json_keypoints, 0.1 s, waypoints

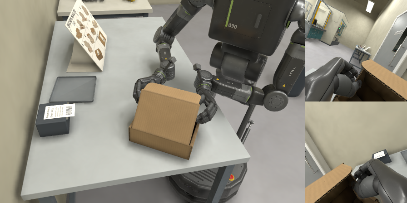R 462 -205 930, 80 52 -29, 59 -76 28, 0, tips 18 43 122, 20 60 126, 2 53 125, -12 51 122, -28 53 109. L 413 -1 922, 95 -11 -30, -20 -94 -28, 0, tips 18 -42 122, 20 -59 125, 3 -52 125, -12 -51 121, -28 -53 109. Base. Camera 1062 210 1551, -64 -40 -65, -56 83 4
{"right": {"points": [365.9, -267.0, 965.3, 456.5, -197.3, 927.4, 468.3, -212.4, 933.0], "thumb": [17.6, 43.2, 121.9], "index": [19.6, 59.8, 125.8], "middle": [2.4, 53.2, 125.0], "ring": [-12.1, 51.3, 121.5], "little": [-27.7, 53.3, 109.0]}, "left": {"points": [299.5, 12.4, 958.1, 411.2, -10.2, 919.3, 415.2, 8.5, 924.9], "thumb": [18.3, -41.9, 122.4], "index": [19.6, -59.4, 124.8], "middle": [2.8, -52.2, 124.8], "ring": [-12.0, -51.3, 121.0], "little": [-28.0, -53.1, 108.8]}, "base": [0.0, 0.0, 0.000]}

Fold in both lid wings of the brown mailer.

{"right": {"points": [363.3, -263.6, 958.3, 452.6, -192.9, 919.1, 464.6, -207.9, 924.5], "thumb": [15.6, 66.2, 109.9], "index": [19.8, 44.1, 120.2], "middle": [4.9, 41.0, 118.5], "ring": [-12.2, 52.2, 121.6], "little": [-27.6, 53.3, 109.0]}, "left": {"points": [299.3, 12.2, 953.4, 410.4, -12.4, 913.9, 414.7, 6.3, 919.4], "thumb": [15.2, -64.9, 111.4], "index": [19.8, -44.8, 118.8], "middle": [5.2, -37.8, 116.6], "ring": [-12.0, -52.4, 121.1], "little": [-27.8, -54.0, 108.8]}, "base": [-0.2, 0.1, 0.000]}
